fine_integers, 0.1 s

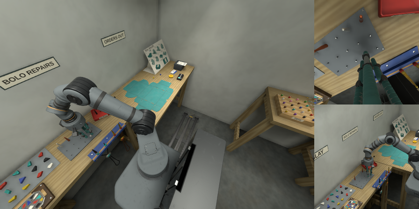R 570 56 895, 0 0 -100, 18 -98 0, 28. Base. Camera -21 101 1598, 33 -57 -75, -86 -50 0
56968,5643,89540,31258,2815,6,2818,0,0,0

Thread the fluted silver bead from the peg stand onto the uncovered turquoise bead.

56968,5643,88040,31257,2811,21,2816,-2,-5,2
